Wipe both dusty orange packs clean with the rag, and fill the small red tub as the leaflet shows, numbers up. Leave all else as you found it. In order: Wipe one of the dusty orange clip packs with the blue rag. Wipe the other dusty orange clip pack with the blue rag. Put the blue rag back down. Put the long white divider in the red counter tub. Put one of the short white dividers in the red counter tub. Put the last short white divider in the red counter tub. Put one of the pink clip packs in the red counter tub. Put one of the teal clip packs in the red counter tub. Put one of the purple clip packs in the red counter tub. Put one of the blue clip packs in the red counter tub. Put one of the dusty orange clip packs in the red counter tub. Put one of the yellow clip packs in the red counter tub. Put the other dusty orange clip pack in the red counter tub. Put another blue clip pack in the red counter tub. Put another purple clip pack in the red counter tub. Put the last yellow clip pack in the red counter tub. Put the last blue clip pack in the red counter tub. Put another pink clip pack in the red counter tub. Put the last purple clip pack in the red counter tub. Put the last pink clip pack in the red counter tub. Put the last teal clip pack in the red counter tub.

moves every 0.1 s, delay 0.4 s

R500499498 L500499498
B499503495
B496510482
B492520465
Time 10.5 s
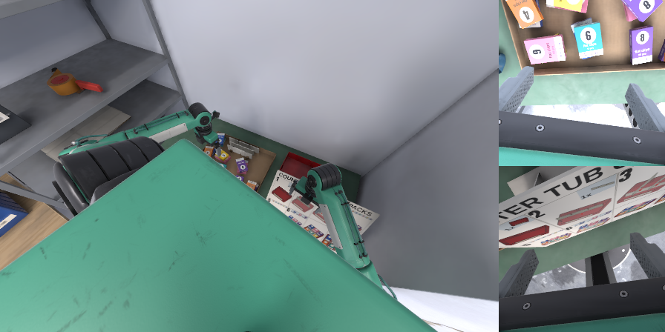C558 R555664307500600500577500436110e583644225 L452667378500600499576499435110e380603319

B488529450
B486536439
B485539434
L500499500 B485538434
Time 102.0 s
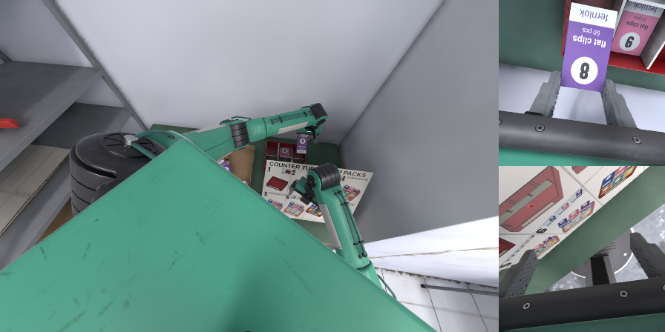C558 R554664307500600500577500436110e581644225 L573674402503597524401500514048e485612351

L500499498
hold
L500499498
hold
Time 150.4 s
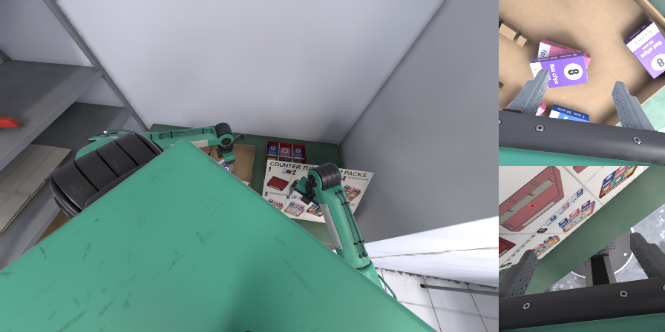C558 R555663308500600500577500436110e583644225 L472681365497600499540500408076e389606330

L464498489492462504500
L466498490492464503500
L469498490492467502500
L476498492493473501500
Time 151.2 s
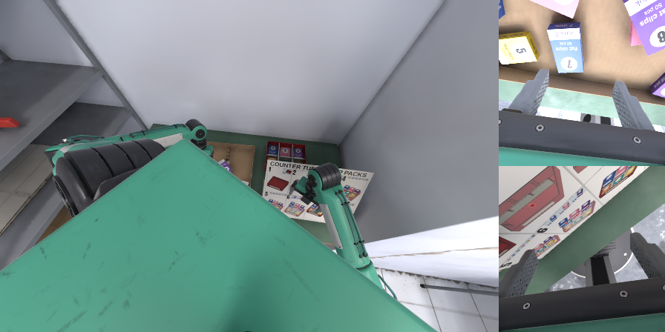C558 R555663308500600500577500436110e583643225 L441681357499595470600500494076e375599315

hold
L499510503500500500488
L497523507
L495538511
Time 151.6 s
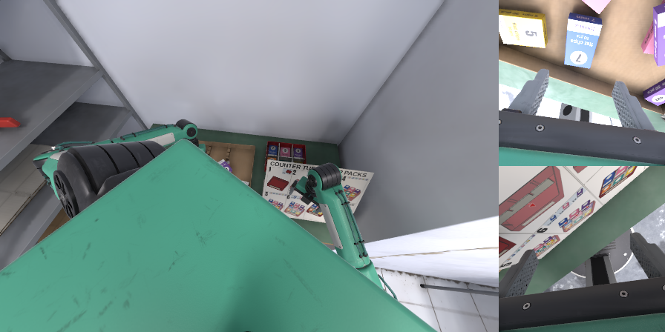C558 R555663308500600500577500436110e583644225 L437680356505594466599500513076e373599310

L495546513500499500500
L497542508
L499531503
L499517499
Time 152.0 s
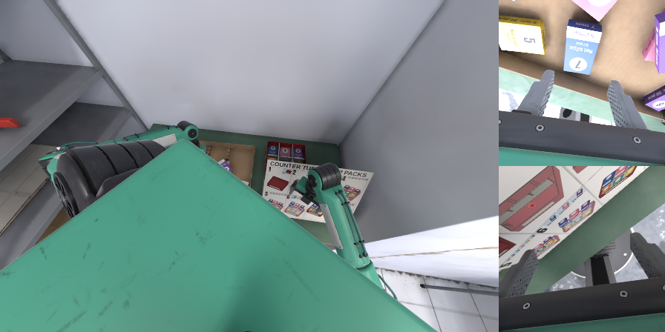C558 R555663308500600500577500436110e583644226 L436685358505594466599500513064e375601311

L499507499
hold
hold
L501499499501500500460
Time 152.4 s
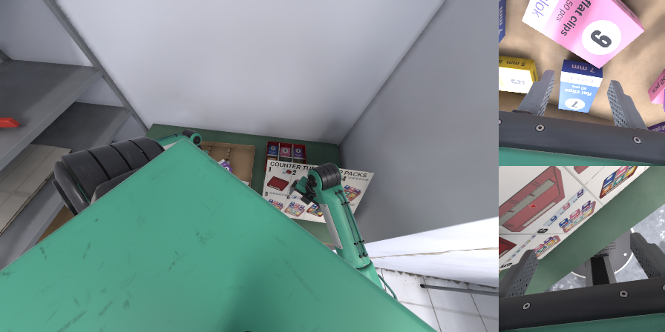C558 R555663307500600500577500436110e583643225 L435703361505594465599500514064e382610312

L501499498500500500460
L500499498500500500460
L500498499500500500490
L500498499500500500490
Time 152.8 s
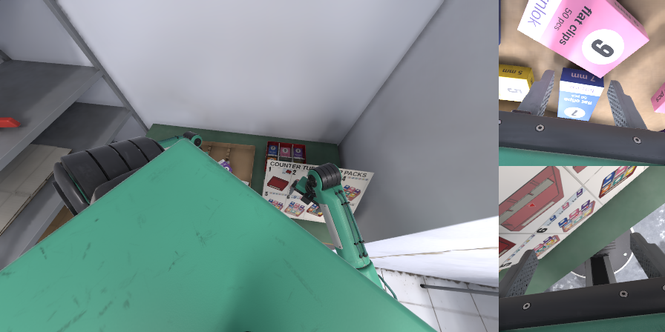C558 R555663308500600500577500436110e583644225 L434705362505594466599500514064e382611312

L500499499500500500490
hold
hold
hold
hold
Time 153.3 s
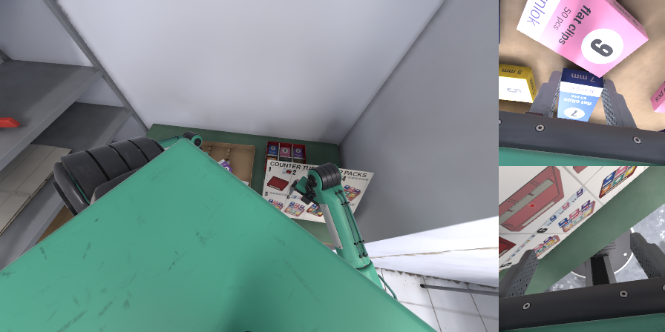C558 R555663308500600500577500436110e583643225 L435705362505594466599500514048e382611312

hold
L500487498
L501473498
L503456499501503500500
L507448501501507500500
L519457504501520501500
L531475508501533501500
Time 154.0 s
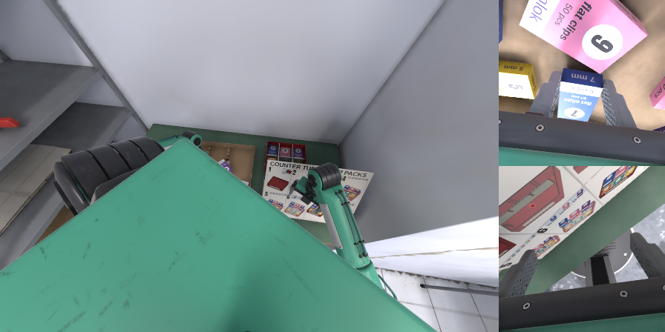C558 R555663307500600500577500436110e583644225 L435701361505594466599500514048e382610312

L537489512502539500500e526509533
L538495512502540499500e529516527
L539498511502540498500
L539497511503540498500
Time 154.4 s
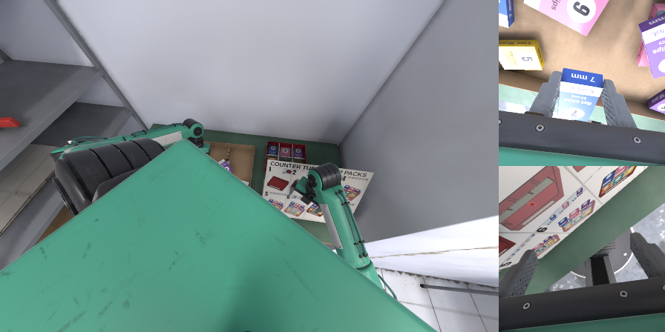C558 R556663308500600500577500436110e583644226 L440684363497595468600500493048e378601317

L539497511503540497500
L540497512502540497500
L540498512501540497500
L541498513501541497500
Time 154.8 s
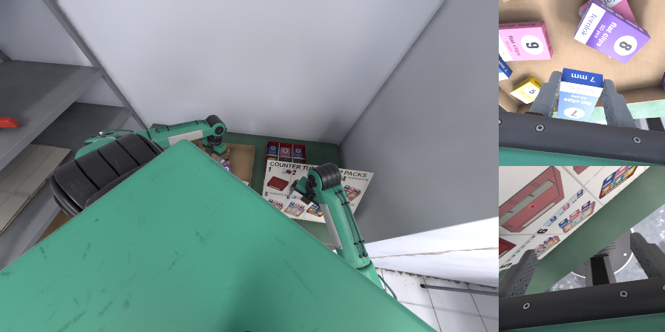C558 R555663307500600500577500436110e583643225 L456682368482596477579500439048e389606329

L541498512501540497500
L542497511501540497500
L542497511501540497500
L543497511500541497500
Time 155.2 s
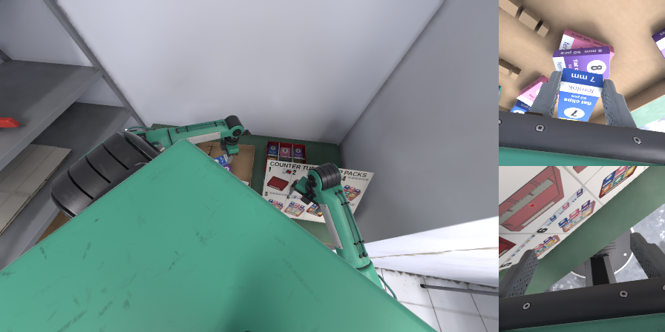C558 R555663307500600500577500436110e582643225 L473682374477597492531499405048e401611337

L542497511499541497500
L543497510499541497500
L543497510498540498500
L543498509498540498500
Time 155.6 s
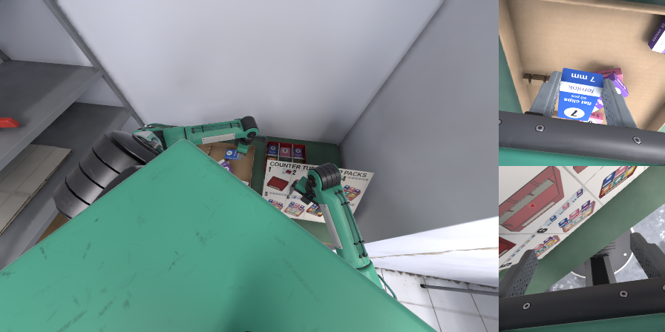C558 R555663307500600500577500436110e582643225 L491681380480598506472500404048e413614344

L543497510498540498500
L542497509498540498500
L541497509498539499500
L537498507498536499500
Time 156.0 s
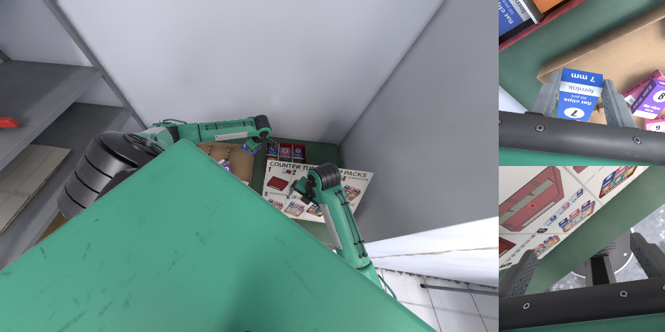C558 R555663307500600500577500436110e582643225 L509680385489599512423499436048e425614350

L530497506498529499500
L521498503499521500500
L510498501500511500500
L504498499
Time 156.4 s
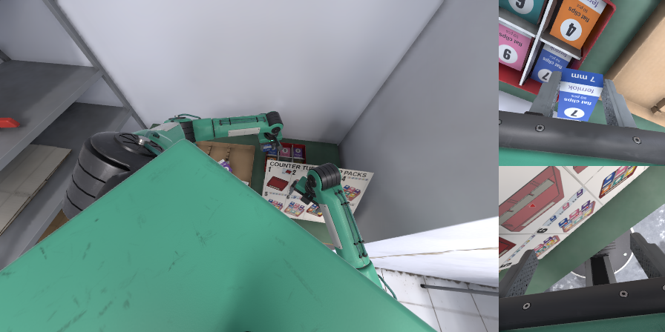C558 R555663307500600500577500436110e582643225 L526680389498599512401499489048e437612354

hold
hold
L499507499
L499516499
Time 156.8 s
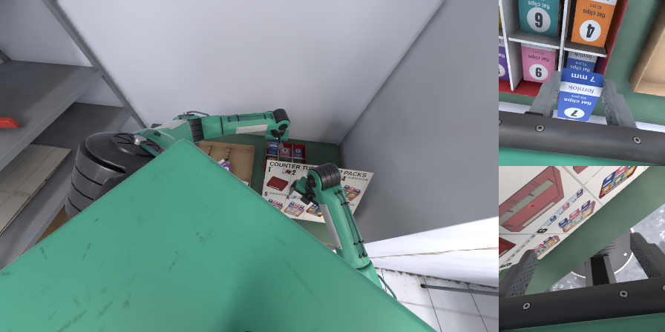C558 R555663307500600500577500436110e582644225 L534680391501599510401500515048e444611357

L499524499
L499526501
L499521501
L499514501500500500510
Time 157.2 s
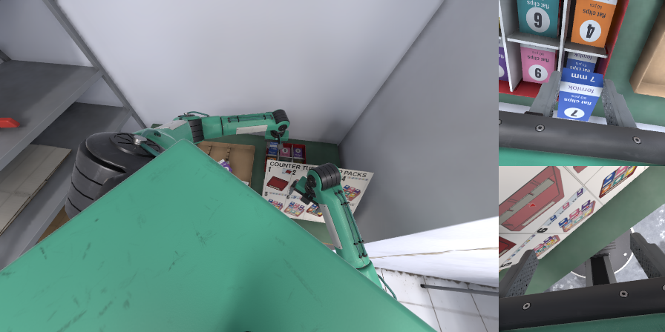C558 R555663307500600500577500436110e582644225 L534682391501599510401500515048e445611357

L500506500500500500509
L500501499
hold
hold
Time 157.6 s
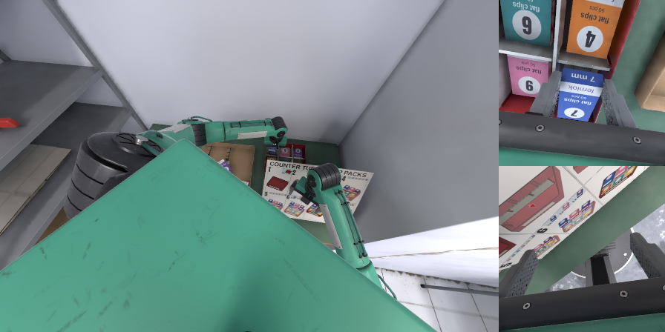C558 R555663307500600500577500436110e582644225 L533691392501599510401500514048e447615354

hold
L500488498
L497476498500499500519
L481469494500493500500
L462472488499487500500
L446481483498483500500
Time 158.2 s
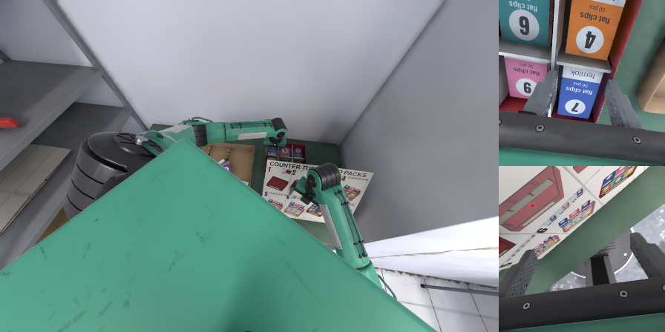C558 R555663307500600500577500436110e582644225 L533693392501599510401500514057e447615354

L438491481497480500500
L435498480496479500500
L435499479496478500500
L436498479497478500500
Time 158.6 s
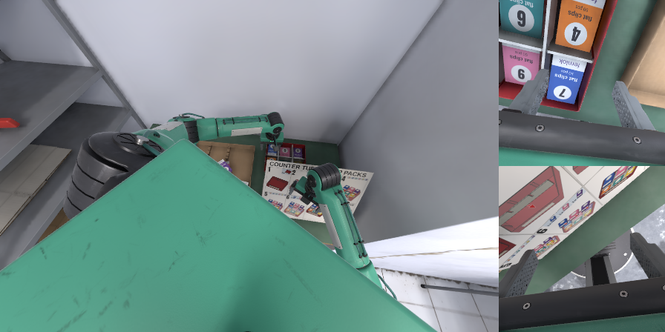C558 R555663307500600500577500436110e582644225 L525683390500600510400500505076e437611355

L435498479497478500500
L437498480497479499500
L440498481497481499500
L455498485498485499500
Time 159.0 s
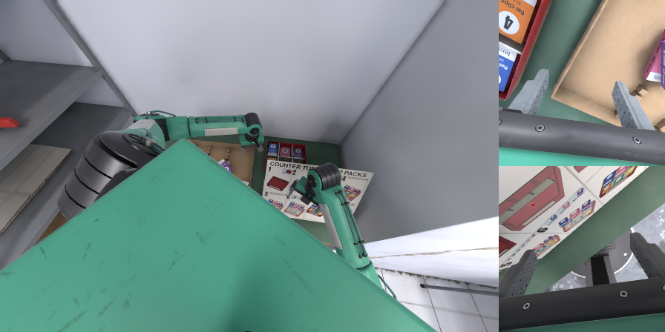C558 R555663307500600500577500436110e582644225 L500681383499600505403500475076e413605351

L469498489498489499500
L485499494
L495499497
L500499498500500501500
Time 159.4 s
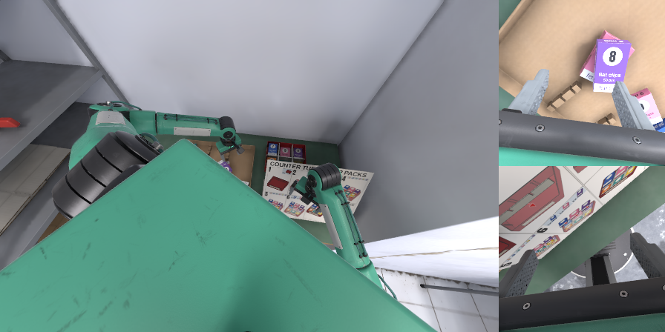C558 R555663307500600500577500436110e583644225 L473680375499600502415500447076e392589345

hold
L500499498500500500500
hold
hold
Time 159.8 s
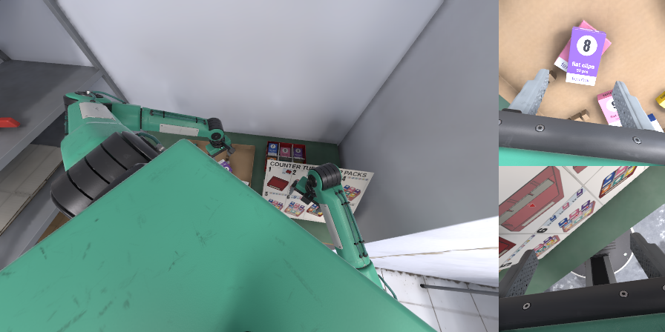C558 R555663307500600500577500436110e583643225 L464680372500600500421500439076e387581344

L505506492500500500488
L510516485500499500500
L514527479
L514534479500499500500
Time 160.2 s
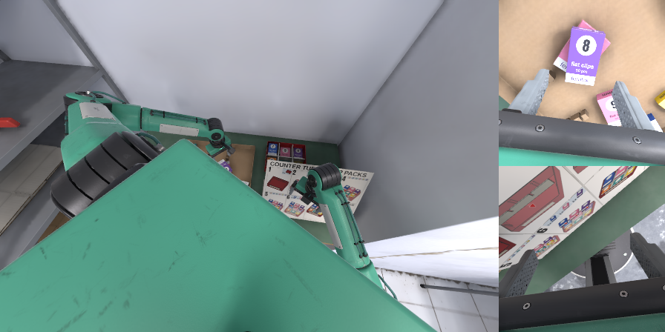C558 R555663307500600500577500436110e583643225 L464680372500600500421500439076e387581344

L510534485500499500500
L504527494
L500516498
L500507498
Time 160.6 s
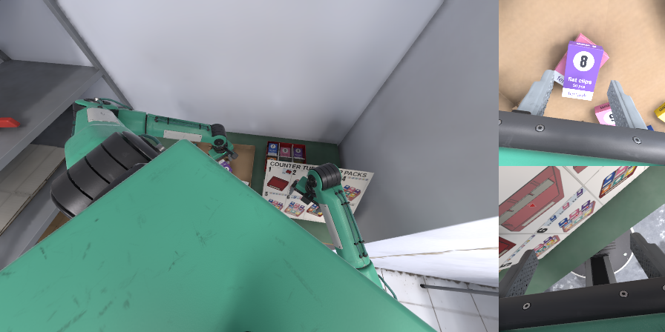C558 R555663307500600500577500436110e583643225 L468687367500600500422500438064e389588343

hold
hold
L500499499501500500460
L500499499501500500460
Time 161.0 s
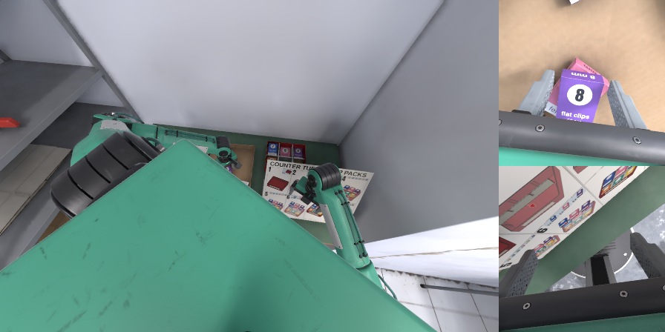C558 R555663307500600500577500436110e583643225 L470699364500600499422499437064e393597341

L500499499500500500460
L500499499500500500490
L500499499500500500490
L500499498500500500490
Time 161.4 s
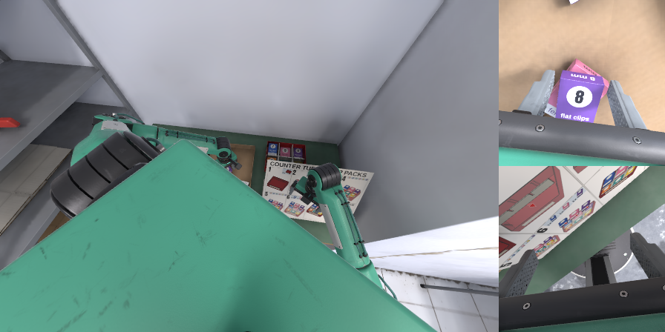C558 R555663307500600500577500436110e583643225 L470699364500600500422500437054e393597341

hold
hold
hold
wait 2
L500487499
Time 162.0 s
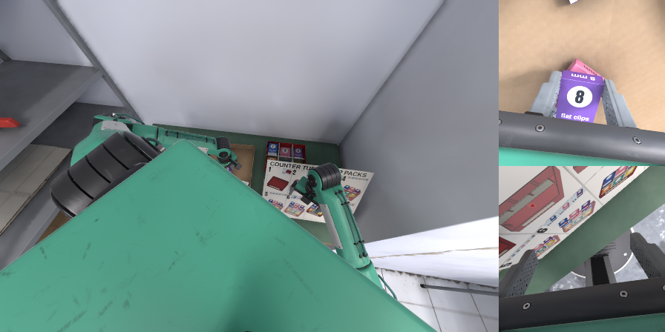C558 R555663307500600500577500436110e583643225 L470700364500600500422500438048e393597341

L502475499500498500500
L512462504500492500500
L526459508499484499500
L543469517499473499500
L556487521499464498500
L563496523499460498500
